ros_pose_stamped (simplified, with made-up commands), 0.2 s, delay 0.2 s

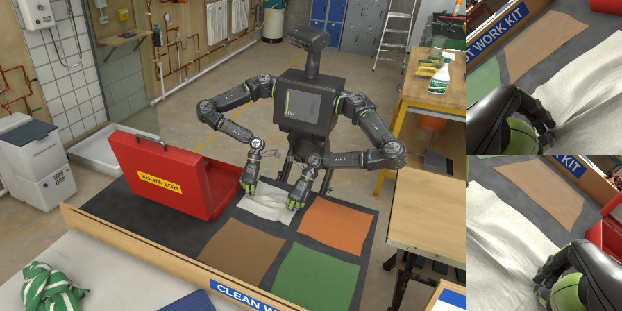R 415 -80 15, -1 6 -100, 99 10 0, 0, tips 16 42 122, 23 54 125, 5 54 123, -10 43 56, -22 41 51. L 420 108 17, 2 -10 -99, -100 8 -2, 1, tips 17 -39 123, 24 -55 125, 6 -54 124, -11 -42 56, -22 -42 51. Base. Camera 1471 407 996, -72 -40 -56, -49 87 1
right_pose: {position: {x: 0.4149, y: -0.0798, z: 0.0152}, orientation: {x: -0.669, y: -0.743, z: -0.019, w: 0.022}}
right_gripper: {position: 0.0000}
right_thumb: {thumb_x: 0.0164, thumb_y: 0.0422, thumb_z: 0.1220}
right_index: {index_x: 0.0232, index_y: 0.0541, index_z: 0.1253}
right_middle: {middle_x: 0.0054, middle_y: 0.0537, middle_z: 0.1230}
right_ring: {ring_x: -0.0101, ring_y: 0.0427, ring_z: 0.0558}
right_little: {little_x: -0.0216, little_y: 0.0414, little_z: 0.0509}
left_pose: {position: {x: 0.4195, y: 0.1079, z: 0.0167}, orientation: {x: 0.675, y: -0.736, z: 0.042, w: 0.028}}
left_gripper: {position: 0.0006}
left_thumb: {thumb_x: 0.0165, thumb_y: -0.0387, thumb_z: 0.1229}
left_index: {index_x: 0.0236, index_y: -0.0548, index_z: 0.1254}
left_middle: {middle_x: 0.0061, middle_y: -0.0536, middle_z: 0.1242}
left_ring: {ring_x: -0.0105, ring_y: -0.0424, ring_z: 0.0556}
left_little: {little_x: -0.0221, little_y: -0.0419, little_z: 0.0509}
base: {forward: 0.0000, left: 0.0000, turn_left: 0.000}

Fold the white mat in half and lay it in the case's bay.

right_pose: {position: {x: 0.4159, y: -0.0798, z: 0.0194}, orientation: {x: -0.669, y: -0.743, z: -0.018, w: 0.022}}
right_thumb: {thumb_x: 0.0175, thumb_y: 0.0572, thumb_z: 0.1156}
right_index: {index_x: 0.0212, index_y: 0.0420, index_z: 0.1204}
right_middle: {middle_x: 0.0053, middle_y: 0.0486, middle_z: 0.1205}
right_ring: {ring_x: -0.0102, ring_y: 0.0430, ring_z: 0.0553}
right_little: {little_x: -0.0209, little_y: 0.0407, little_z: 0.0514}
left_pose: {position: {x: 0.4182, y: 0.1085, z: 0.0181}, orientation: {x: 0.675, y: -0.736, z: 0.039, w: 0.029}}
left_gripper: {position: 0.0000}
left_thumb: {thumb_x: 0.0175, thumb_y: -0.0566, thumb_z: 0.1158}
left_index: {index_x: 0.0208, index_y: -0.0418, index_z: 0.1204}
left_middle: {middle_x: 0.0055, middle_y: -0.0449, middle_z: 0.1199}
left_ring: {ring_x: -0.0108, ring_y: -0.0427, ring_z: 0.0556}
left_little: {little_x: -0.0217, little_y: -0.0419, little_z: 0.0508}
